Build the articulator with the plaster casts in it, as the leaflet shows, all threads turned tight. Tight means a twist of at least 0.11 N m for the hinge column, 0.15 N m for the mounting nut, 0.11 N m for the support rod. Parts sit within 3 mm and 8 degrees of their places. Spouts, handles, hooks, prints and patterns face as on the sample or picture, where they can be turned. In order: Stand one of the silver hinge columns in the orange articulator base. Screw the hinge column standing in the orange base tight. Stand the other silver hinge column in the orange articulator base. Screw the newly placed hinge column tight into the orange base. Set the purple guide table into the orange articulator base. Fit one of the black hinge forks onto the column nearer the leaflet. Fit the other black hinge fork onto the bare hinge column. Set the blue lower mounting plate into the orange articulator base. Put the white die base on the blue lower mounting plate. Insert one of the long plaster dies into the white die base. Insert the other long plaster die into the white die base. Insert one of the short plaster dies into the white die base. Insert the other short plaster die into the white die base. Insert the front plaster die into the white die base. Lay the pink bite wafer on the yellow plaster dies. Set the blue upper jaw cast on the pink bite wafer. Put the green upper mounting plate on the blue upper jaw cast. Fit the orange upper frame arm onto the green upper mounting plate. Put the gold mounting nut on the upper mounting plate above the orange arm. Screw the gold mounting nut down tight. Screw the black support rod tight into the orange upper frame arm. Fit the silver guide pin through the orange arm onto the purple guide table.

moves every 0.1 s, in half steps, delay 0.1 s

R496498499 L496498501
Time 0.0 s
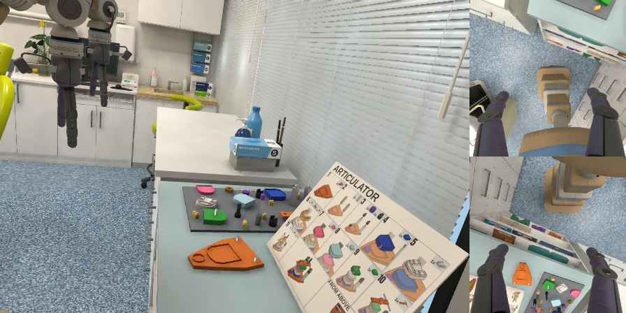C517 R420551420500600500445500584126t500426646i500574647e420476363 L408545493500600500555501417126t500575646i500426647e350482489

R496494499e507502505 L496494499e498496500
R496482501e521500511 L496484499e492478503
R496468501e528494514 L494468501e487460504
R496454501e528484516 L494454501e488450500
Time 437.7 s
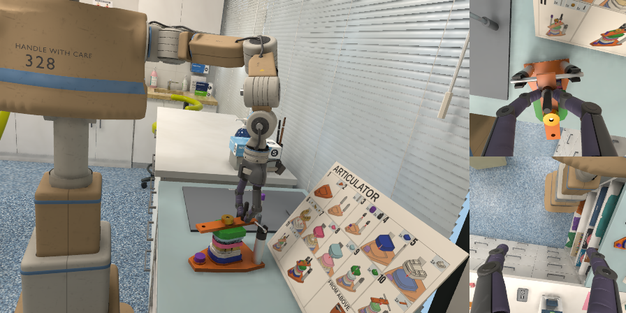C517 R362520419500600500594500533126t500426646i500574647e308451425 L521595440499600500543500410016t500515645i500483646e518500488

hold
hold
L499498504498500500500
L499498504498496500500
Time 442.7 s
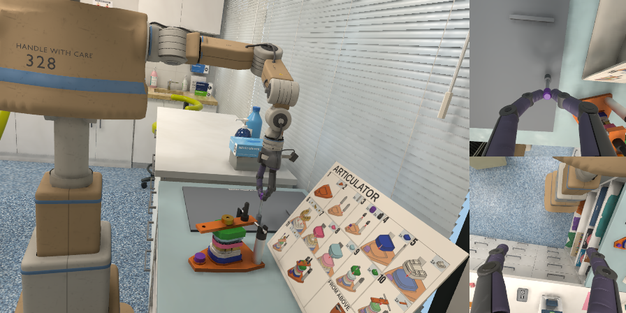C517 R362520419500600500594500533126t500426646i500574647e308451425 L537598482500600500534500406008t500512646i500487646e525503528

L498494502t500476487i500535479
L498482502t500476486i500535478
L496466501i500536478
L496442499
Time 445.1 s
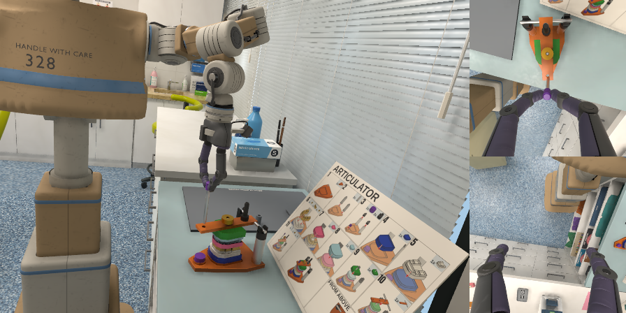C517 R362520419500600500594500533126t500426646i500574647e308451425 L497572425500600500552500414007t500511645i500487646e507485476

L500512502504500503500
L500514502
L500508502
L499508504
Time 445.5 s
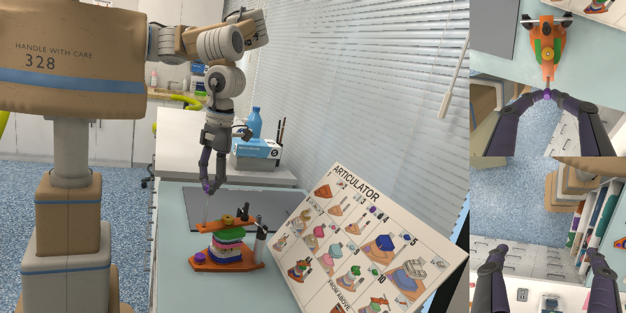C517 R362520418500600500594500533126t500426646i500574647e308451425 L497574425499600502552502414007t500511645i500487646e506486474

L499510504
L497514504
L498518502
L498522502
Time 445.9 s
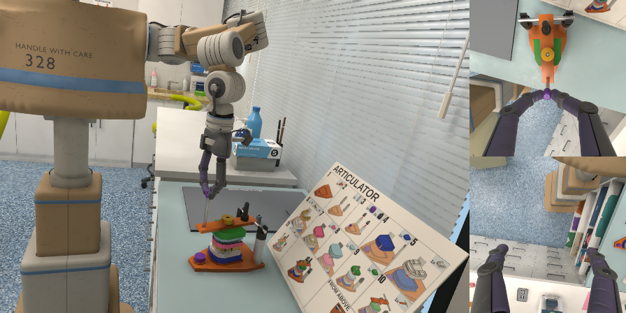C517 R362520419500600500594500533126t500426646i500574647e308451425 L498576425499600502552502414007t500511645i500487646e506488474

L498526502
L498532502
L498538502
L500540502
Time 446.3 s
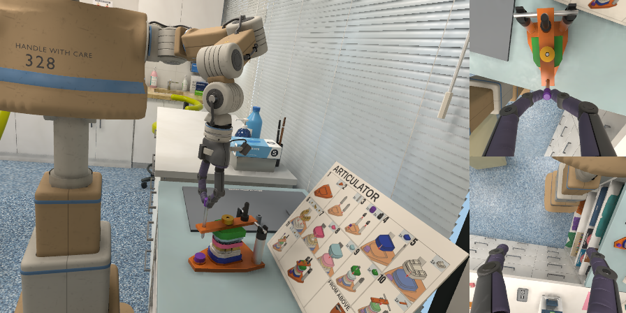C517 R362520419500600500594500533126t500426646i500574647e308451425 L498583425499600502552502414007t500511645i500487646e506491473

L500536502i500537476
L498532502
L498526502
L498516502e491506491
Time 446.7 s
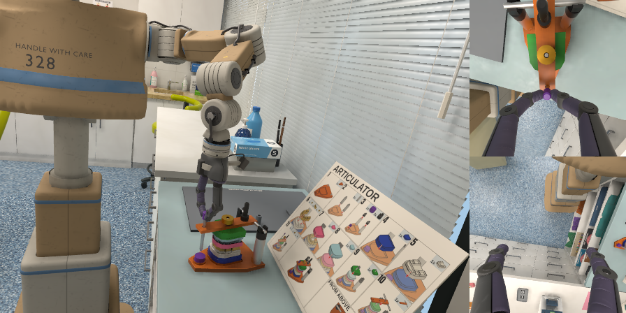C517 R362520419500600500594500533126t500426646i500574647e308451425 L498590425499600502552502414007t500511645i500487646e506496472

L498510502
L498502502
Li500538475
Lt500475486i500539474
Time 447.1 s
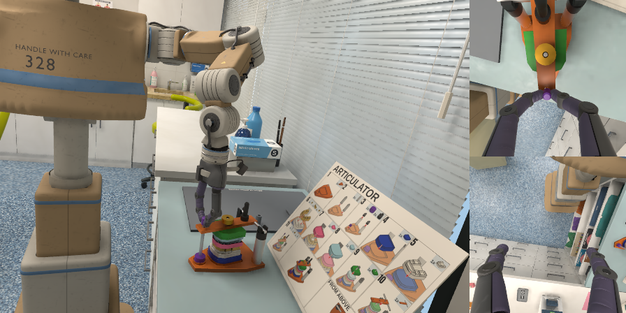C517 R362520419500600500594500533126t500426646i500574647e308451425 L498594425499600502552502414007t500511645i500487646e505497471

hold
Lt500481490i500531482
Lt500493497i500512495
L497498504t500501500i500499500
Lt500503500i500497500
L497496504t500505500i500495500
L497486504t500518500i500484500
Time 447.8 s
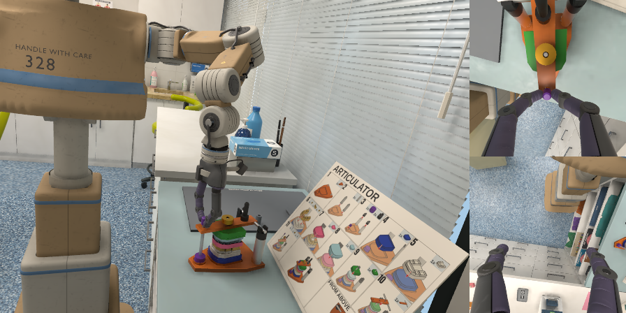C517 R362520419500600500594500533126t500426646i500574647e308451425 L497594425499600502552502414012t500514645i500485646e505497471

L497470506t500518500i500484500
L495452520t500512501i500488501
L491440539
L485442565
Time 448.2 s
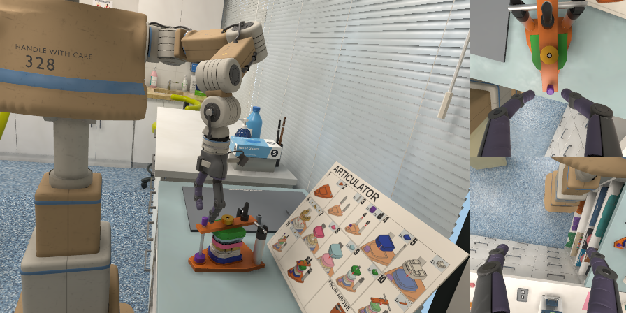C517 R362520418500600500594500533126t500426646i500574647e308451425 L497587427499600501552502414044t500531646i500470646e507494473

L481456584502498500500
L480472590i500501500
L483490580
L486502561
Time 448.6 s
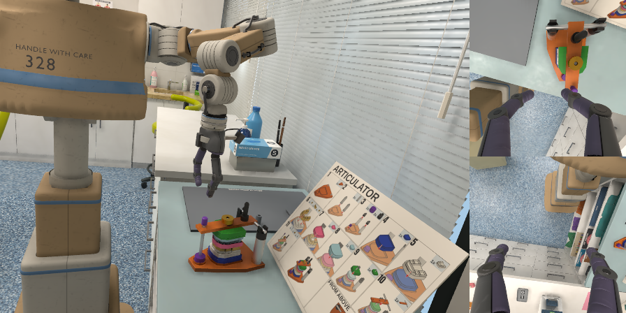C517 R362520419500600500594500533126t500426646i500574647e308451425 L494580443499600501552501415044t500530646i500470647e514489485

L491508537
L494506517
hold
hold
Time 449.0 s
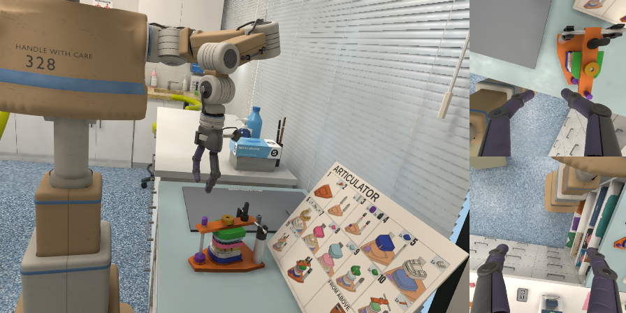C517 R362520419500600500594500533126t500426646i500574647e308451425 L492581449499600502552502415044t500530646i500470647e517490490

hold
L500496500502504498500t500506500i500495500
L503496494507506495500t500516500i500484500
L506498485511510491500
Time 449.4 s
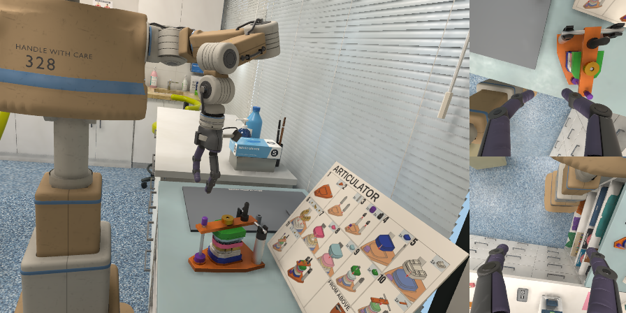C517 R362520419500600500594500533126t500426646i500574647e308451425 L493581449500600503551503414048t500533646i500468647e517490490

L509500477514514486500
L512502469519520482500e444484422
L517504466523524479500e423480409
L519506462525526477500e410490405
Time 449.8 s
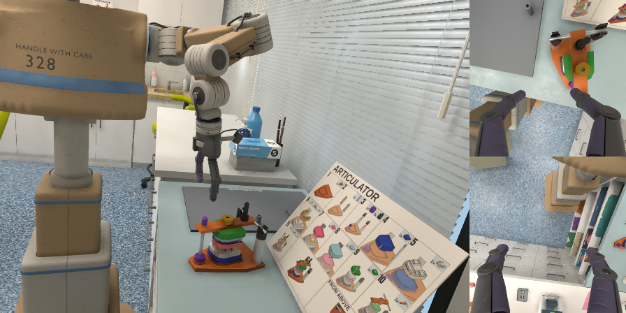C517 R362520419500600500594500533126t500426646i500574647e308451425 L496582444510598515542509410075t500546646i500455647e510488479

L519510462527526477500
L519514462525526477500
L519518464525526477500
L516518470521522479500
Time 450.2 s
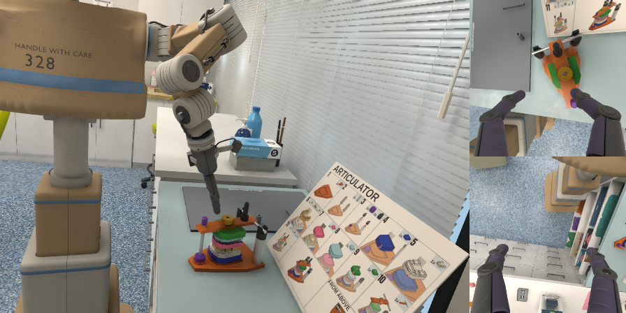C517 R362520418500600500594500533126t500426646i500574647e308451425 L500584437526592528529520406075t500546646i500454647e491489461

L513516478517518482500
L510512485512514487500
L507508491507510493500
hold
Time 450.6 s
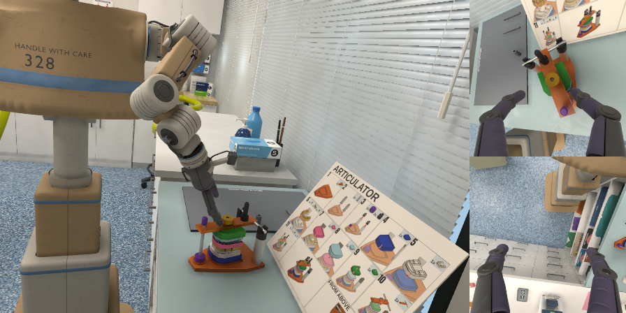C517 R362520418500600500594500533126t500426646i500574647e308451425 L503588431542584535519530407075t500546646i500454647e475498452

L502500502500502498500
hold
hold
hold
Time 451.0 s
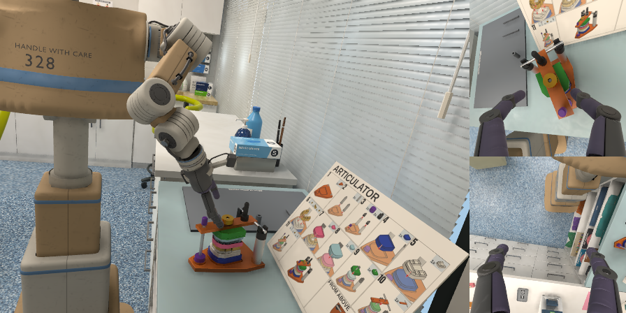C517 R362520418500600500594500533126t500426646i500574647e308451425 L504588430543583535518531406075t500546646i500454647e473500451

hold
L501498506
hold
L501498506
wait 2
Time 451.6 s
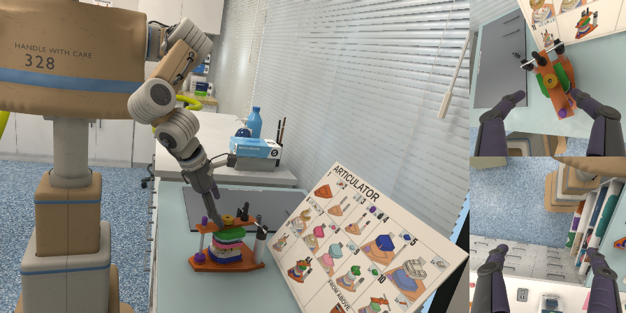C517 R362520418500600500594500533126t500426646i500574647e308451425 L504588431543583535518531406075t500546646i500454647e473500451

hold
L499510504
L499526504
L499538504
L499542504
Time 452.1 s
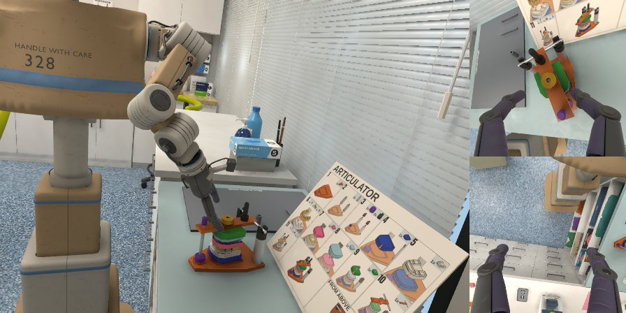C517 R362520418500600500594500533126t500426646i500574647e308451425 L504592431543583535518531407075t500546646i500454647e473502451

L499542506
L499540508
L497534510
L496528512
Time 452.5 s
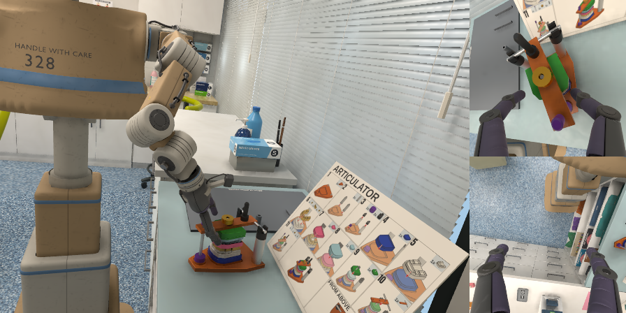C517 R362520418500600500594500533126t500426646i500574647e308451425 L504601431543583536518531407075t500546646i500454647e471511450

L498520516
L500514516
L500506514
L500500512
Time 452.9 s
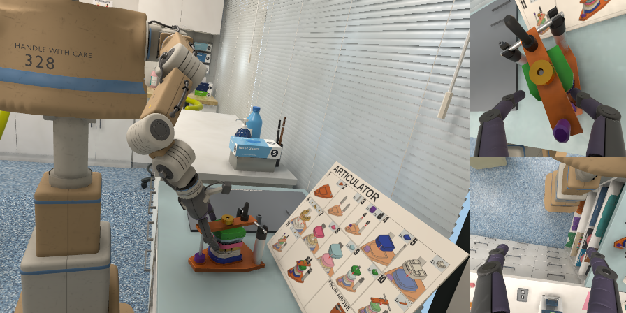C517 R362520418500600500594500533126t500426646i500574647e308451425 L504605433543583535518531406075t500546646i500454647e471514451

hold
L501496506
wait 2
L499498506
L501498506
hold
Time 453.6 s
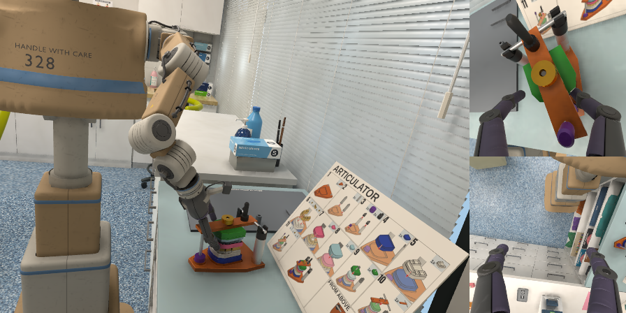C517 R362520418500600500594500533126t500426646i500574647e308451425 L504606434543583535518531406075t500546646i500454647e473514451

L501496506
hold
hold
hold
